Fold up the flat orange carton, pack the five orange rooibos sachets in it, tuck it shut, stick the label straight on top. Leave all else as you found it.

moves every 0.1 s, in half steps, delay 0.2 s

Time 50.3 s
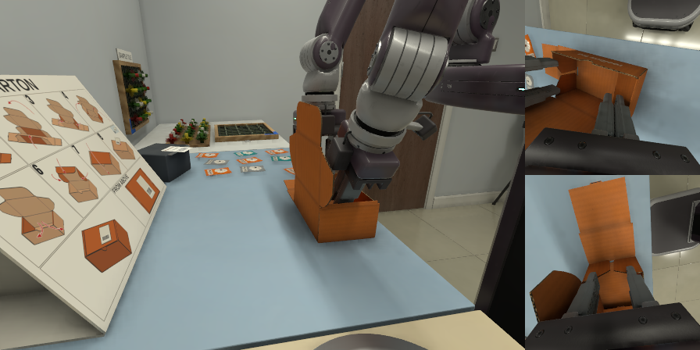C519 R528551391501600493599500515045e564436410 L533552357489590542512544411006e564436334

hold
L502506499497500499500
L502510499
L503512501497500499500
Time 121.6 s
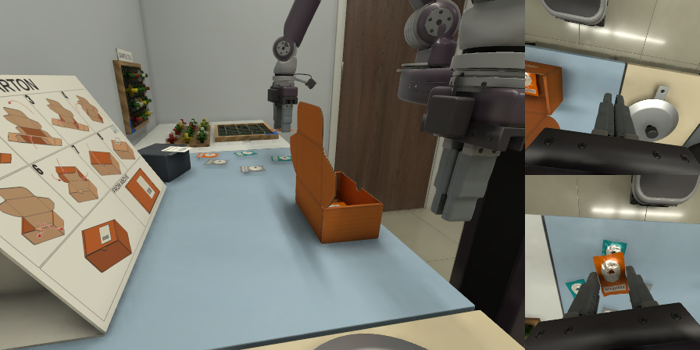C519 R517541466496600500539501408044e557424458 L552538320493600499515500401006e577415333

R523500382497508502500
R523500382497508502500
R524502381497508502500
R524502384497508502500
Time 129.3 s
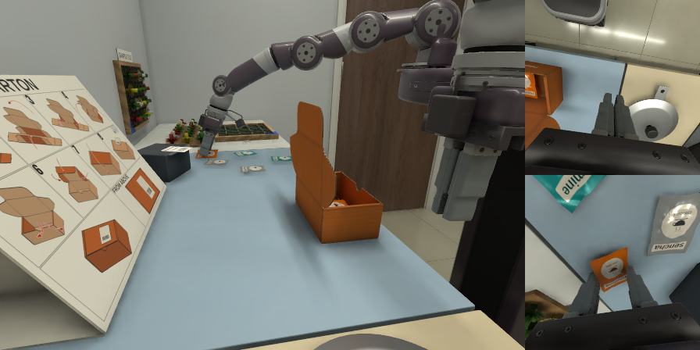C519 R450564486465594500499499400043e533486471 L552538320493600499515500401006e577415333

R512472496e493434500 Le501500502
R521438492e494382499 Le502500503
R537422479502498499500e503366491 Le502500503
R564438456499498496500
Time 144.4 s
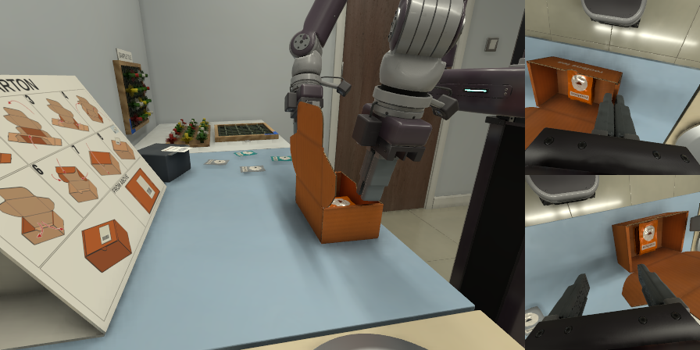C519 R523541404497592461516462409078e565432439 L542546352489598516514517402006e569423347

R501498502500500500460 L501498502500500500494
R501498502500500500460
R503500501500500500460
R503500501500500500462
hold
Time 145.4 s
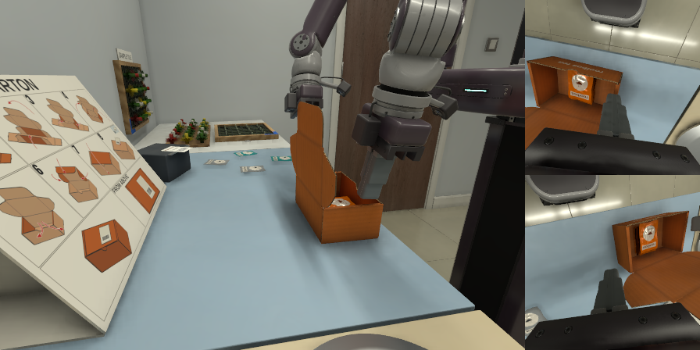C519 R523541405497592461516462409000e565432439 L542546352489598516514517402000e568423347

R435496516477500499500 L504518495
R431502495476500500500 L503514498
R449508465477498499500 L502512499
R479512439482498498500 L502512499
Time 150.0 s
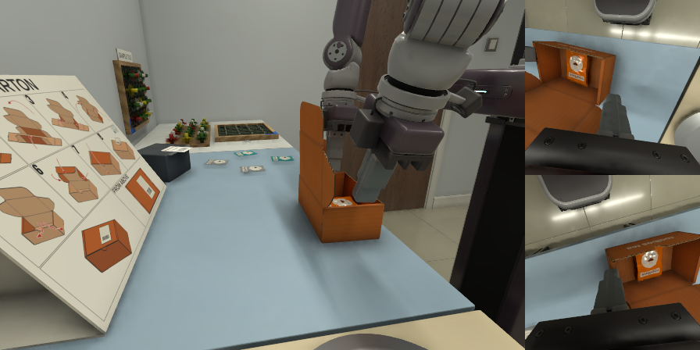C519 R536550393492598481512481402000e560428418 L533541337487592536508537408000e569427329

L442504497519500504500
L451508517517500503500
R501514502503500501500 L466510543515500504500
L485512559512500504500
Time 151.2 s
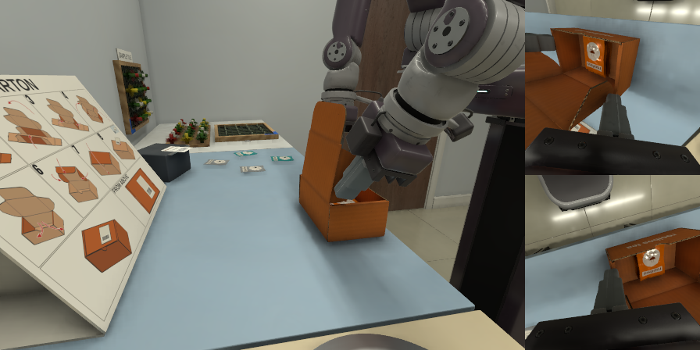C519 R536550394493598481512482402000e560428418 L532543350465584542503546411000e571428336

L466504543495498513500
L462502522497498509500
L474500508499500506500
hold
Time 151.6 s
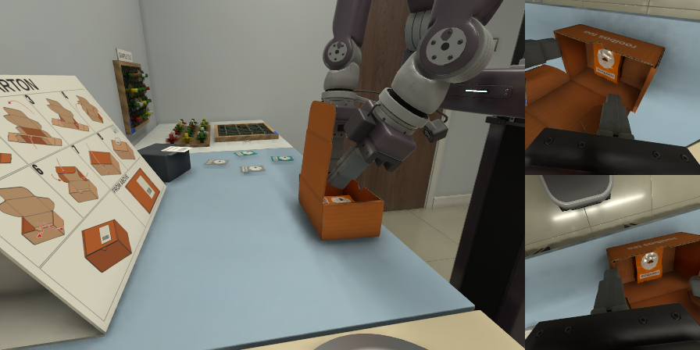C519 R536550394493598481512482402000e560428417 L528544361455582534502539408000e571430346

L498498501
hold
hold
L504500502501500497500
L531500506497502482500
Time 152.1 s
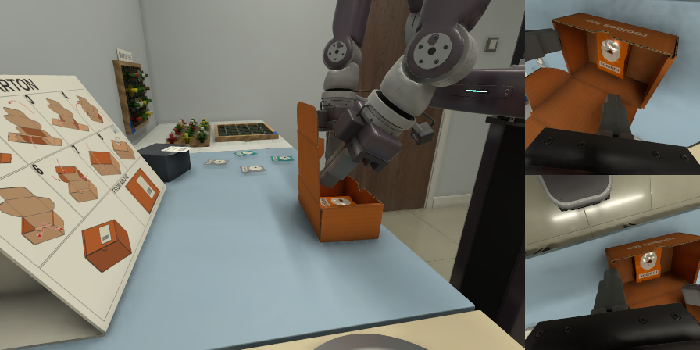C519 R536550393493598481512482402000e560428417 L526544361453582534501539408000e571430346

L561500507496504466500
L571498494488506458500
L567498480481504459500
L539498483486502473500
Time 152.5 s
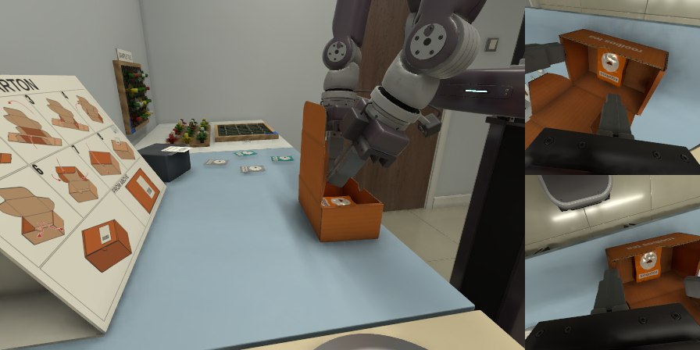C519 R536550393493598481512482402000e560428417 L535544362468589533505537407000e570425347

L514500493
hold
hold
hold
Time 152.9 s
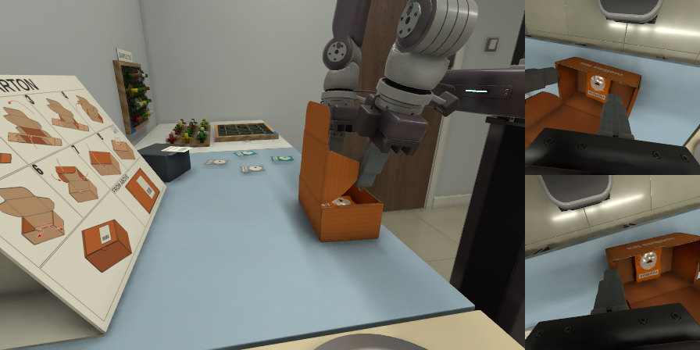C519 R536550393493598481512482402000e560428417 L542544359483595526509528404000e569422347

hold
hold
R504502499501502502500 L503478473494526502540
R506492498499504498500 L507456447488552504540
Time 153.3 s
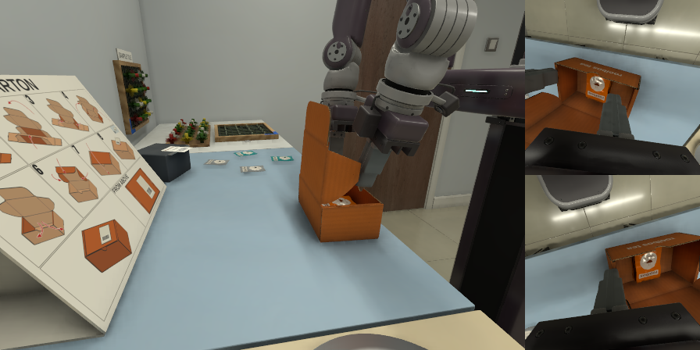C519 R536550393493598481512482402000e560428417 L542544359483595526509528404000e569422348

R504490499485502496500 L506450445488554504540
R501494502468498493500 L502452454489548505526
R499496506463496492500 L497450461489548505500
R498498504475498495500 L484438463487554506500
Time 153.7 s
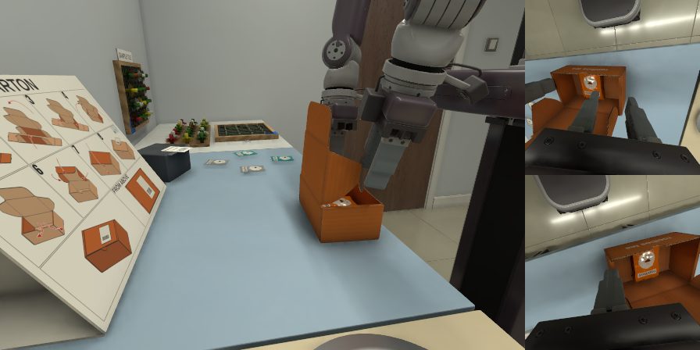C519 R537549393495596474510474404000e561429423 L542536349489596525477522405057e575415343

R498502501 L472428463486558507500
R502506499 L464426479484558509500
R502508499 L456426504482556510500
R501512502 L446428535479556512500
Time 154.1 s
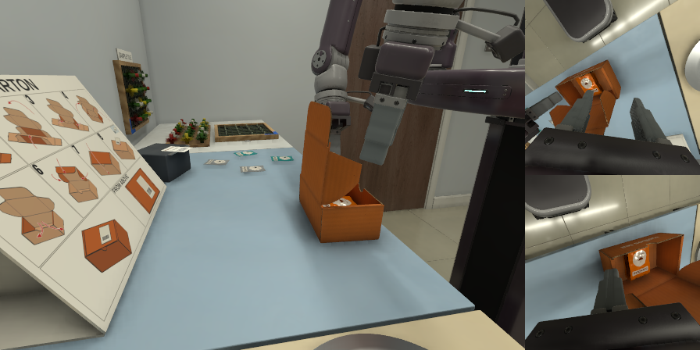C519 R536550393499592460510460409000e561432428 L537522342492598520440511421060e581408345

R501514504 L439434557477554513500
L440454568482546510500
R502514503 L446480576490540507500
L449506589496538505500
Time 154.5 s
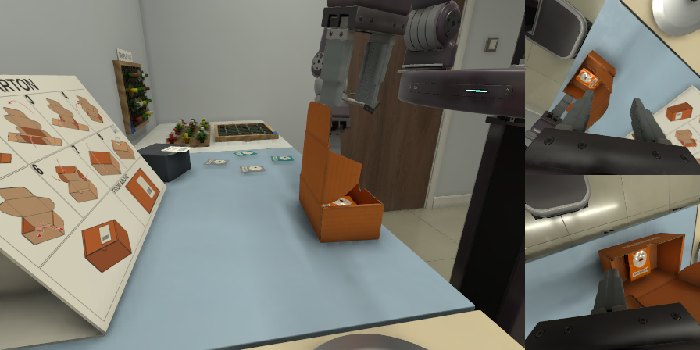C519 R536550393498591459510460409000e560433428 L525507350489599508413495451060e583405354

L455518590499534503500
L474514557501520502500
hold
hold
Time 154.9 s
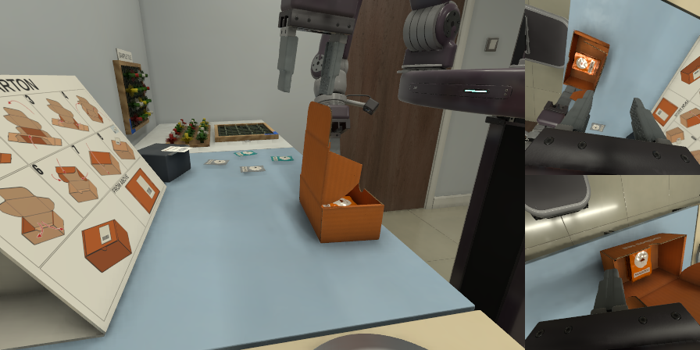C519 R536551394499591459510459409000e560433428 L516508366489599507404492474060e577409361

L502500499
hold
hold
L502500499
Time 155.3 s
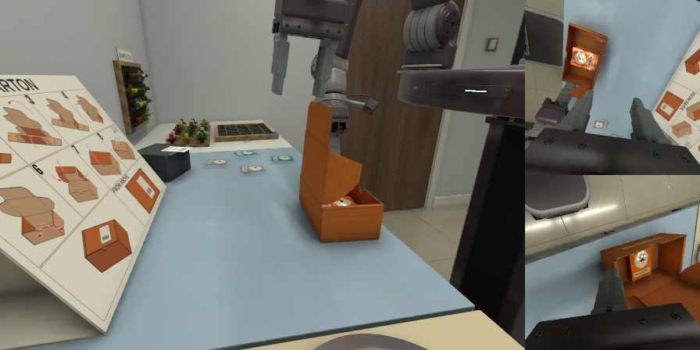C519 R536551394499591459510459409000e560433428 L515509368489599508403491476060e576410362

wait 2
L502500499500504500500
L502508499498516497500
L502514499497528495500
L506514501498522497500
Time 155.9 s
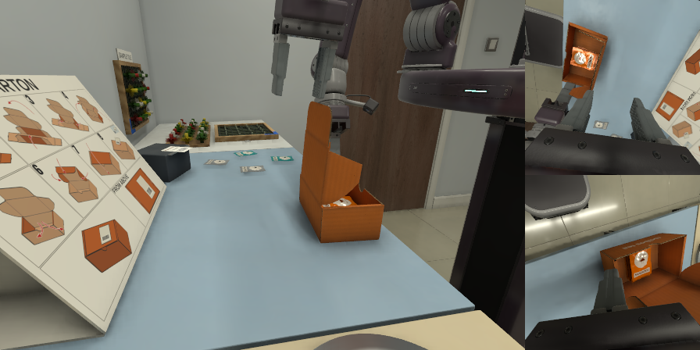C519 R536551394499591459510459409000e560433428 L515509368489599508403491479060e575411362

L516512501
L536514502499500498500
L554520504498500497500
L562532506
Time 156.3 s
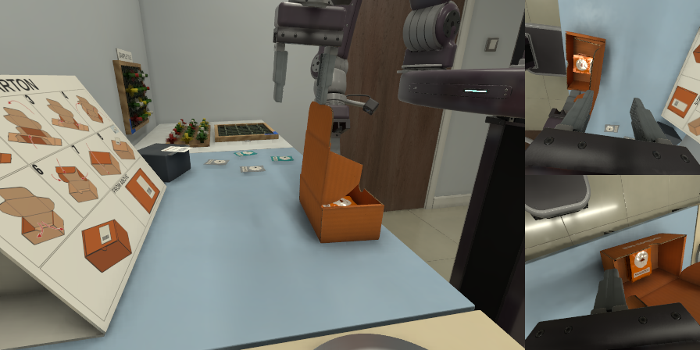C519 R536551394499591459510459409000e560434428 L517512368493599508401494491060e576410362

L561542504
L554552504
L549556505498500501500e489502505
L544560504496500501500e478512510
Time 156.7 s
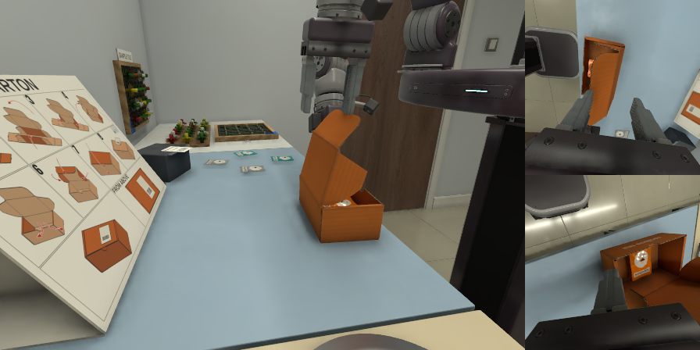C519 R536551394499591459510459409000e560434428 L529517369495600507401495491060e578409363

L534562503493500500500e470524513
L521564502e465534512
L506560501
L496552501
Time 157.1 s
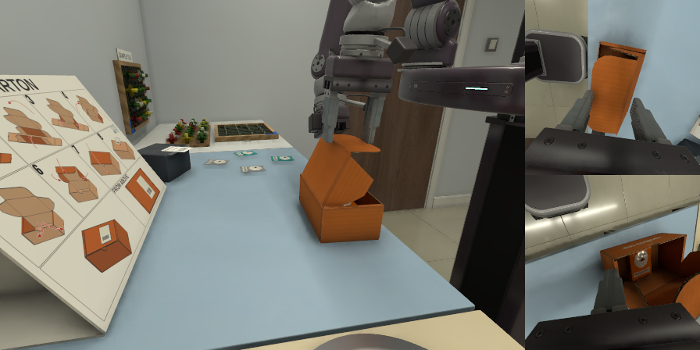C519 R536551394499591459510459409000e560433428 L538532370495600503400495492060e572414365

L490542500
L489534498
L489524498
L494512499
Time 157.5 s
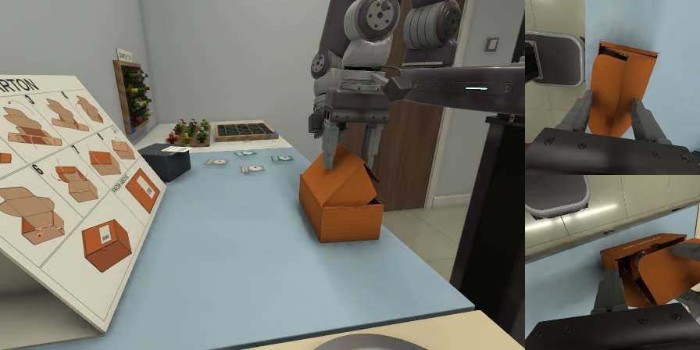C519 R536551394499591459510459409000e560433428 L537542370495600503400495491060e565421366

hold
hold
L502506499
L503510501
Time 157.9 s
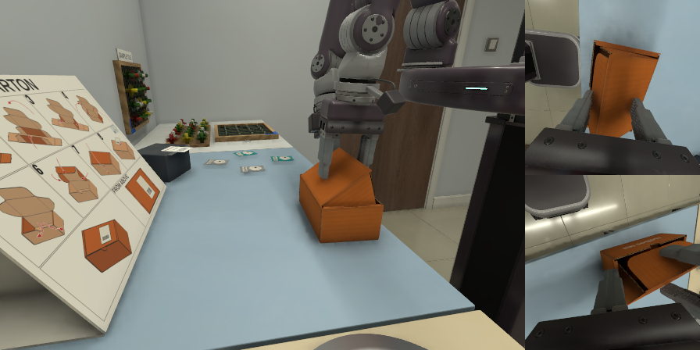C519 R536551394499591459510459409000e560433428 L536545370494600503401495491060e564422366

L506510501
L511506502
L526496502496500498500
L541486503493500497500
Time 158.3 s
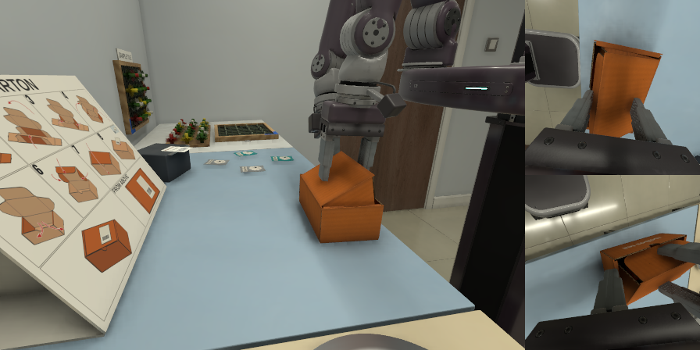C519 R536551394499591459510459409000e560433428 L537546370494600503401494491061e564423366

L551484506
L552490505
L538506503
L523524501
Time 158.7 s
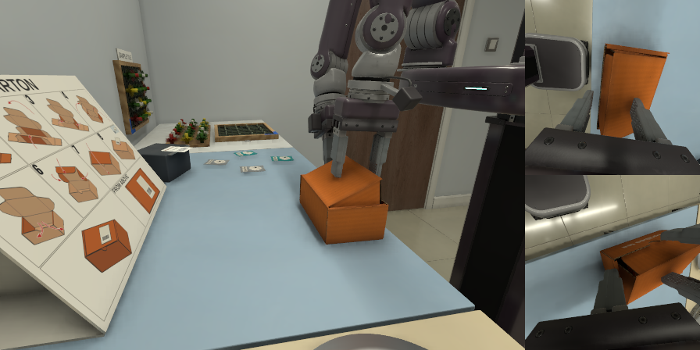C519 R536551393499591459510459409000e560433428 L545544371494600500401494491060e568419368

L511532502
L506530501
L500522500498500501500
R503506501 L497514499
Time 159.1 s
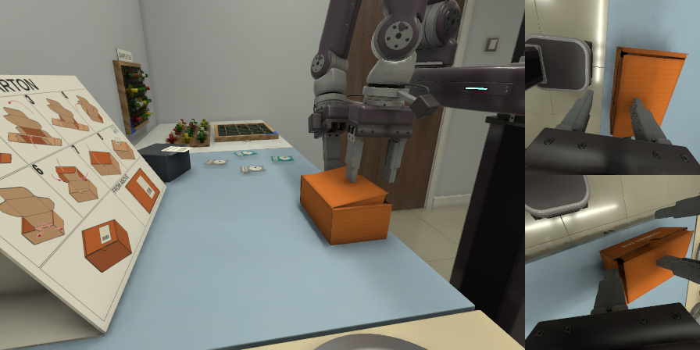C519 R536551393499591459510459409000e560433428 L549549371495600501400495492060e565423369

R504494499503502501500
R506482498 Le504504502
R505482497501502502500 L500492500
L503482501
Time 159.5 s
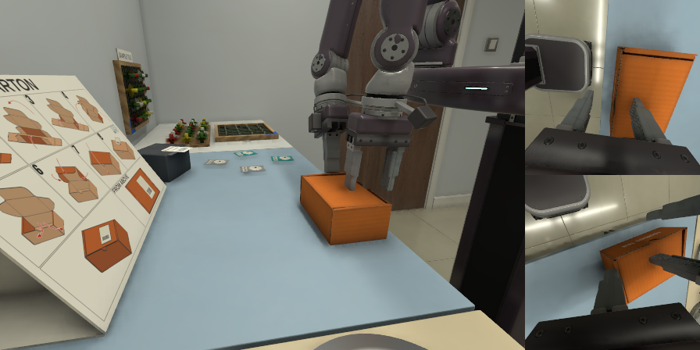C519 R537550393499592460509460409000e561432428 L549551371494600500401494491060e567425369

L504484499
hold
hold
R501500502
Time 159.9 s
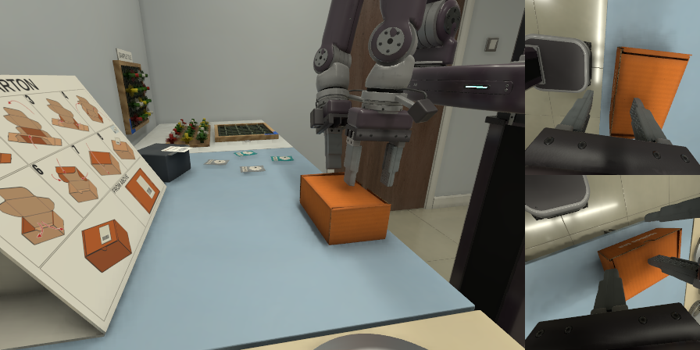C519 R537548393498592460509460409000e562431427 L549548371495600500401495492060e567423369

R501496502500500500524 L500496500500500500460
R502478506502502499500 L496476501500498500460
R502458510503504501500 L493454500502496499460
R487466526509514503500 L467448498503490498479
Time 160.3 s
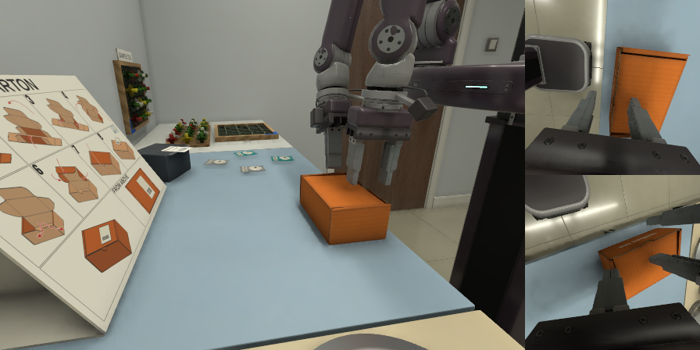C519 R537548393498592460509461409016e562430428 L549548371495600500401495491036e566422369

R463494552519530504500 L432452496507480495500
R438512572525544507500 L399458495510472493500
R420516585525554512500 L385460492510468493500
R411512589523558518500 L413470494507476495500
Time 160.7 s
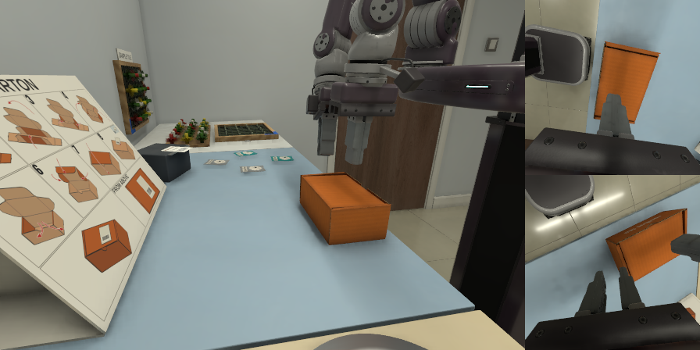C519 R530543404488595473491472405024e561424430 L535536370498600504403499477000e568417365

R408504585519558524500 L464486498504490499500
R407496579512556531500
R400490574505556538500
R396486567497554541500
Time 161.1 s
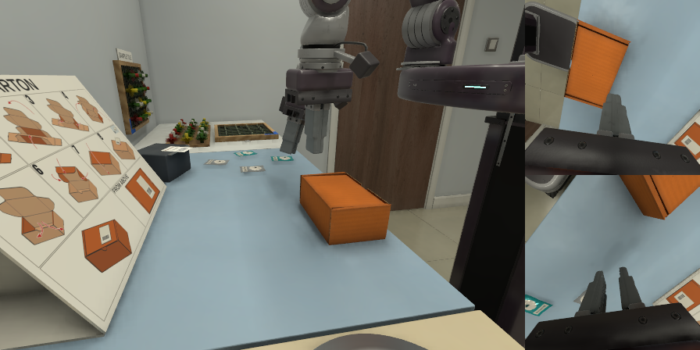C519 R510545422466594494455479413024e560429435 L523532369499600507406502467000e565419363

R396484557489550544500
R397480547481546547500
R404476540473542548500 L503498501
R416474529467536547500
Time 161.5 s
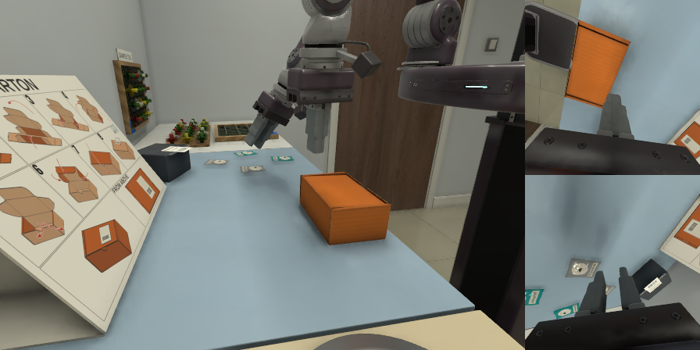C519 R487543434439579506437456437024e567444441 L523533369499600507406502467000e565419363

R424478521463528545500
R431480509456522542500
R438482502450516540500
R446484496444512539500e475548513
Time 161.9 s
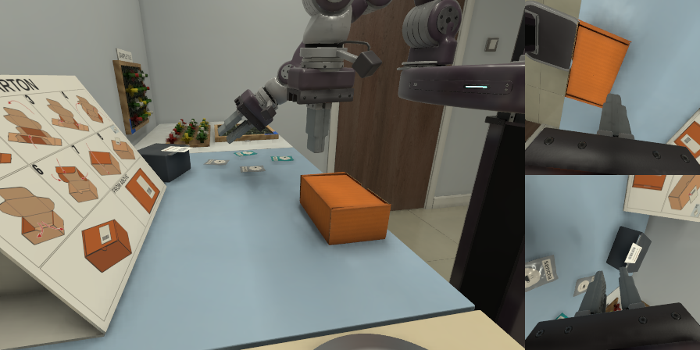C519 R471539439420560504443427463024e567454444 L523532369499600507406501467000e565419363

R459490490439506535500e462538512
R473494489449500525500e464528511
R488496494473498514500e480516506
hold
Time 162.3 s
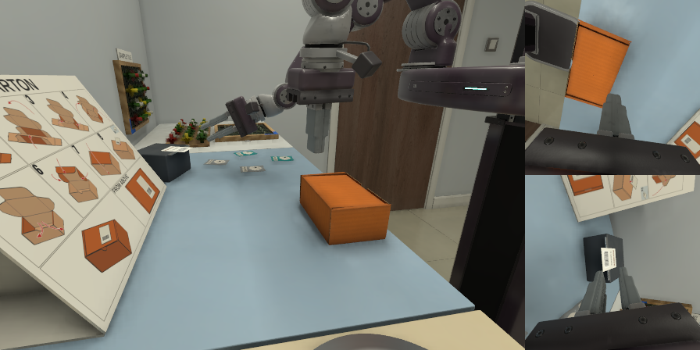C519 R460537437407535489464407505024e559464447 L523532369499600507406501467000e566419363

hold
hold
R502498499
hold
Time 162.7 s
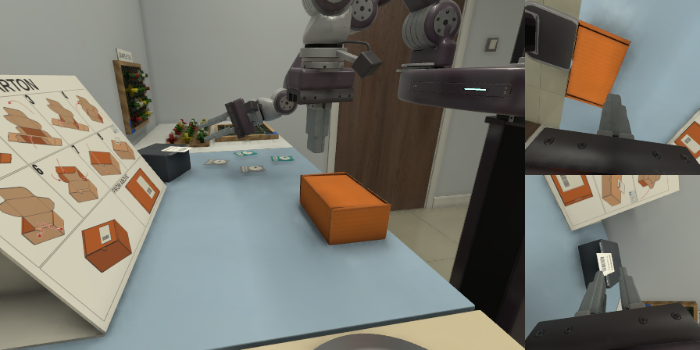C519 R459537437406532488467406508024e559464448 L523532369499600507406501467000e566419363

R502496499
hold
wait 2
R491518497501500509500
R478536493504500517500
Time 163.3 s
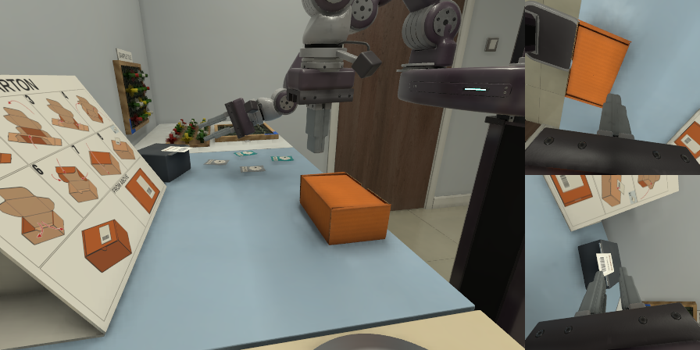C519 R459536437406532488467406508024e559464448 L523532369499600507406501467000e566419363

R473540492505500518500
R471534493503500515500
R467524494502500510500
R464514493
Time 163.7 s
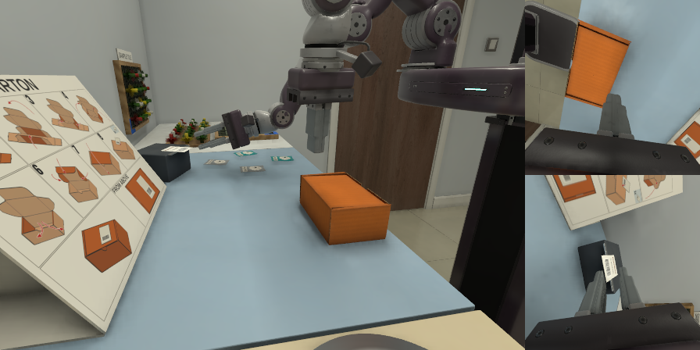C519 R454544436403523488476403505024e554478446 L523532369499600507406501467000e566419363

R478504496
hold
hold
hold
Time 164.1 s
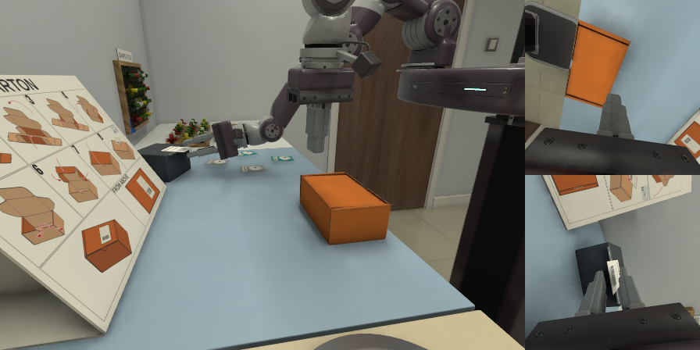C519 R448547435403520488479402505024e551483446 L523532369499600507406501467000e566419363

hold
R500498500500500500476
hold
hold
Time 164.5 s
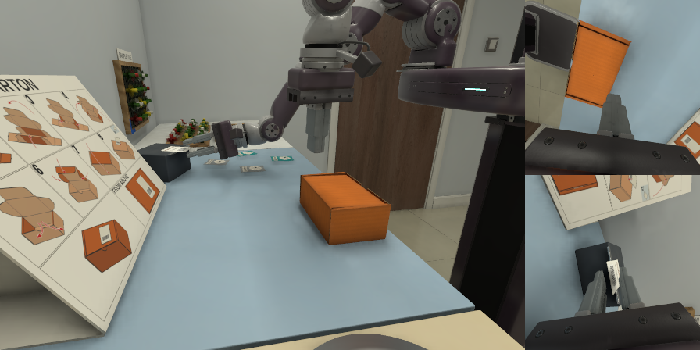C519 R448547435403520489479402505024e551483446 L523532369499600507406501467000e566419363

hold
hold
hold
hold
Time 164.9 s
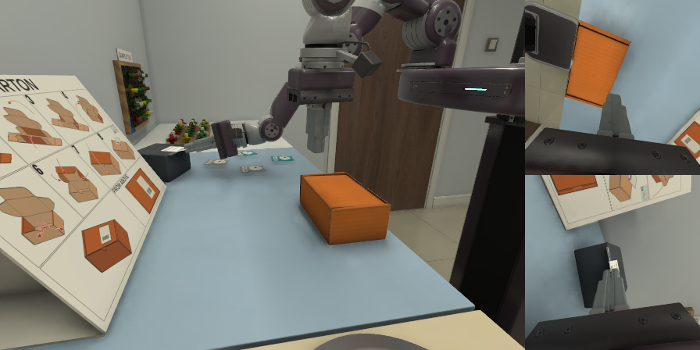C519 R448546435403520489480402504000e551483446 L523532369499600507406501467000e566419363

hold
R527488501
R570466500499498498500
R606456485499494496500
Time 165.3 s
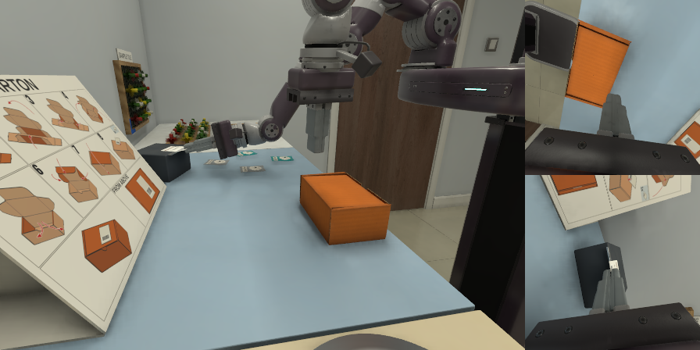C519 R448546435403520488480402504000e552482446 L523532369499600507406502467000e566419363

R612462459500490493500e535410483 Le498502501
R608480438499488488500e513414469 Le499502498
R601490428500486486500e505424462 Le500502500
R602494422500484486500e515436458 Le500502500
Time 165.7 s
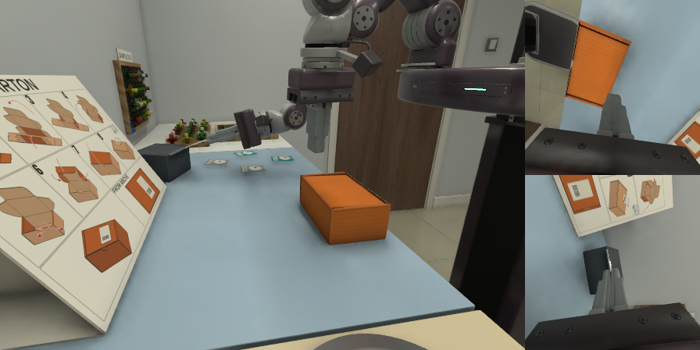C519 R470539429404524483475403504000e560463443 L524532369499600507406502467000e566419363

R606492421500484486500e528448459 Le501500502
R606492421500484486500e530452455 Le501500502
R606492421500484486500e534456454 Le500502500
R603494421499484484500
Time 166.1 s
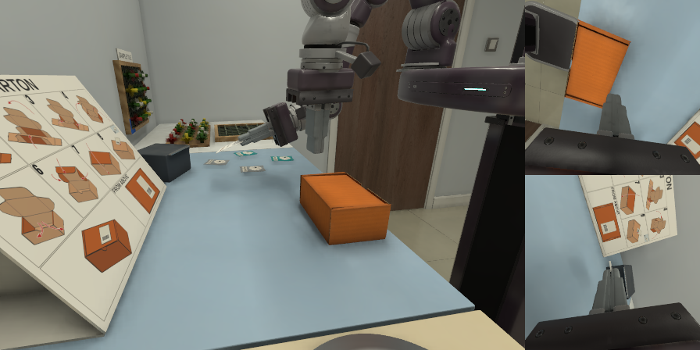C519 R492537413410535474464407501000e565450434 L524532369499600507406502467000e566419363

R603494421499484484500
R606494421499482484500
R606494421499482484500
R606494421500484486500
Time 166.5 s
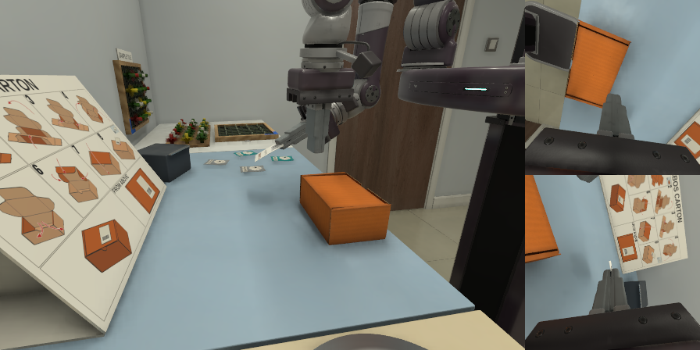C519 R514536396418545464453412497000e576442424 L523532369499600507406502467000e566419363

R606494421500484486500
R583494437498486487500
R542496469
hold
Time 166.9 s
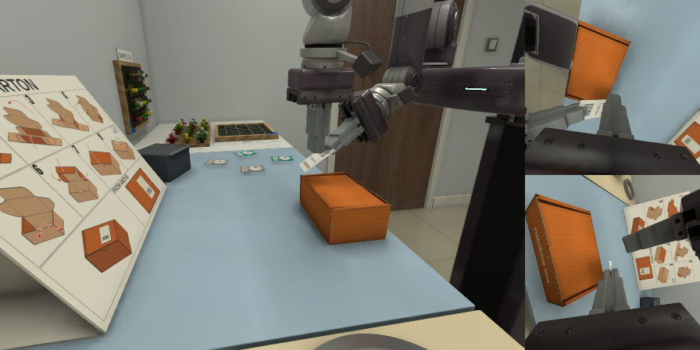C519 R535535379428553455445417491000e587437417 L524532369499600507406502467000e566419363

R503500501
hold
R499506498
R492518491
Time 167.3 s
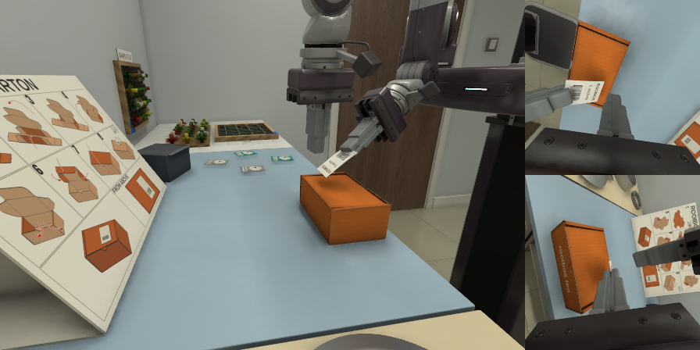C519 R538535377430554454443418491000e588436417 L523532369499600507406502467000e566419363

R490526490502500499500
R498528494
R506530498
R514532503
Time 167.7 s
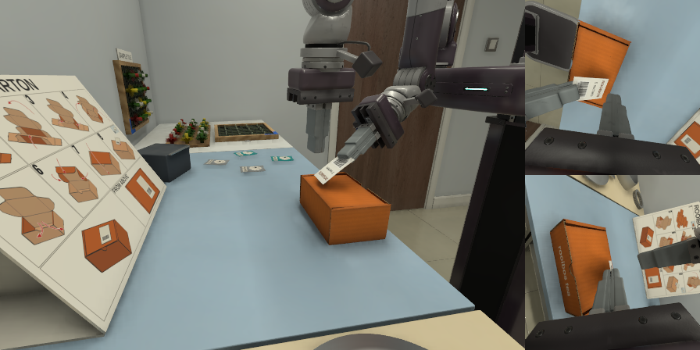C519 R536539376430555454443418490000e586441414 L523532369499600507406501467000e566419363

R512524504
R507510503
hold
hold
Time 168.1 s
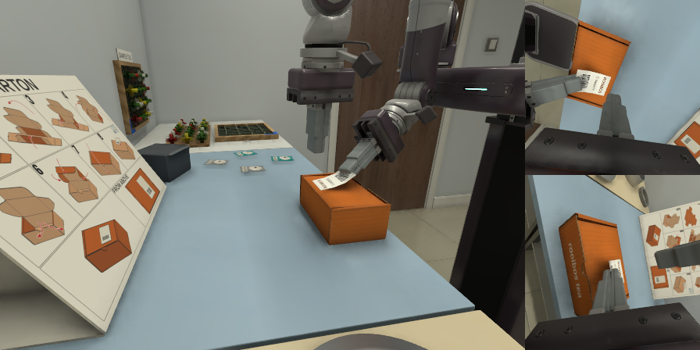C519 R538545376430555454443418490000e586446412 L524532369499600507406501467000e566419363

hold
L515528511
L526560523
L525574522
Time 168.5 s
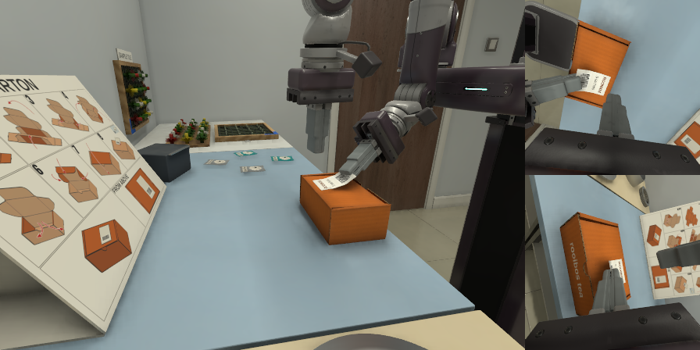C519 R538545376430555454443419490000e586446412 L524533369499600507406501467000e565421364

L517572515
L509552506
L504526502
hold
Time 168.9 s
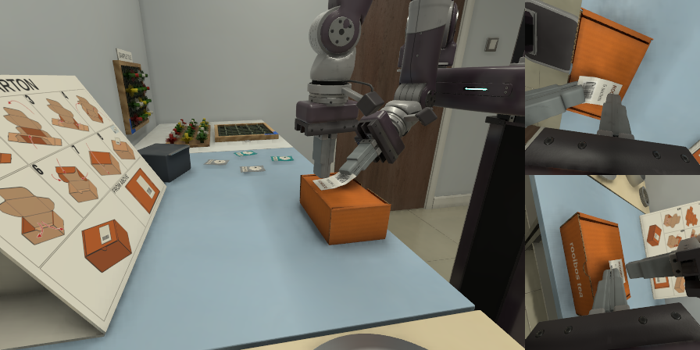C519 R538545376430555454443419490000e586446412 L528549373500600507406502467000e560430366

hold
hold
R497494499500500500520
R494488499
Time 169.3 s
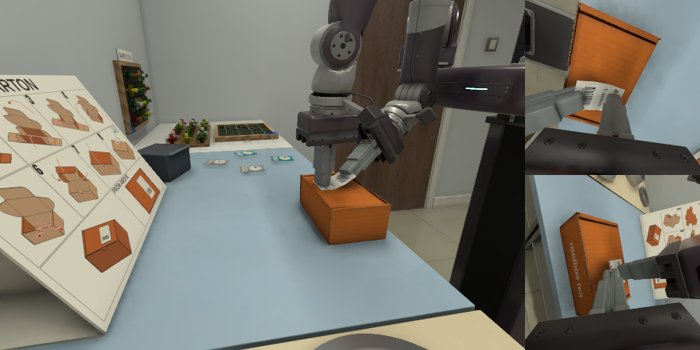C519 R538545376430555454443418490000e586446412 L528550373499600507406501467000e560430366

hold
R499496506
R494496531499504503500
R488494560499508506500
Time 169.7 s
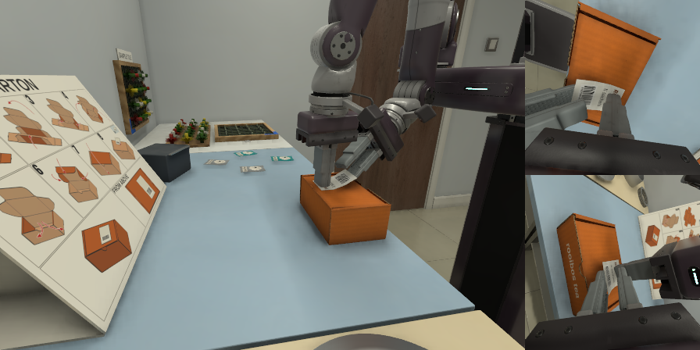C519 R537544376430555454443418490020e585445413 L528550373499600507406501467000e560430366

R485492574498514508500e482500510 Le498506501
R485492574498522508500
R482494573501522504500
R478494574501518504500
